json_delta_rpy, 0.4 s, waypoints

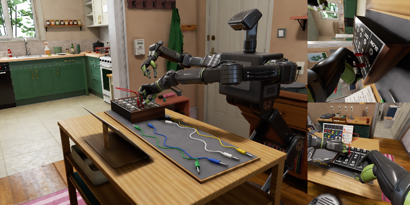R 405 -373 200, -1 58 -81, 100 1 -1, 13, tips 15 27 125, 15 66 125, 6 44 74, -10 40 66, -22 39 59. L 572 -204 93, 70 -9 -70, 6 100 -7, 1, tips 15 -34 105, 19 -57 108, 7 -45 63, -10 -43 56, -22 -42 51. Base. Camera 1120 924 450, -47 -84 -27, -87 49 -3

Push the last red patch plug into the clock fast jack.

{"right": {"position": {"x": 2.2, "y": -0.4, "z": -0.7}, "rotation": {"roll": -0.2, "pitch": 0.2, "yaw": 0.2}, "thumb": {"thumb_x": 0.3, "thumb_y": 0.1, "thumb_z": -0.4}, "index": {"index_x": -0.2, "index_y": 0.4, "index_z": 0.0}, "middle": {"middle_x": 0.1, "middle_y": 0.0, "middle_z": -0.9}, "ring": {"ring_x": -0.4, "ring_y": 0.2, "ring_z": -0.1}, "little": {"little_x": 0.6, "little_y": -0.1, "little_z": -0.6}}, "left": {"position": {"x": 2.6, "y": 0.6, "z": -3.4}, "rotation": {"roll": 0.4, "pitch": -0.5, "yaw": 0.2}, "grip": 0.00, "thumb": {"thumb_x": 4.2, "thumb_y": -16.6, "thumb_z": -8.8}, "index": {"index_x": 3.8, "index_y": 19.4, "index_z": -11.6}, "middle": {"middle_x": 0.0, "middle_y": 0.0, "middle_z": -0.1}, "ring": {"ring_x": -0.2, "ring_y": 0.2, "ring_z": -0.1}, "little": {"little_x": 0.8, "little_y": 0.8, "little_z": 0.7}}, "base": {"forward": -0.2, "left": -0.6, "turn_left": 0.0}}
